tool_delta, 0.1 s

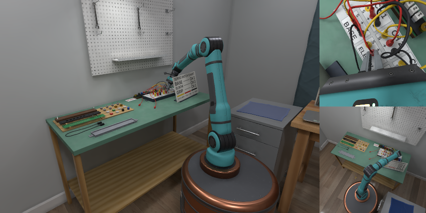R 58 441 1665, -45 88 -18, -40 -2 92, 10. Base. Camera 1252, -1 34 94, 100 2 0

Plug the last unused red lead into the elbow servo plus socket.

R501500500500499500510 B500500500
